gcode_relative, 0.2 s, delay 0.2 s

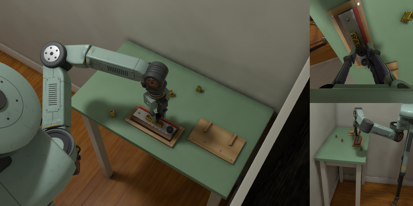R 615 -77 81, 1 -1 -100, 98 -18 1, 26. Base. Camera 104 -564 1195, 40 39 -83, 68 -73 -2

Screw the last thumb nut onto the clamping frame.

G91 G1 X-5.8 Y16.7 Z-7.2 A0.0 B0.1 C1.8 S19.4
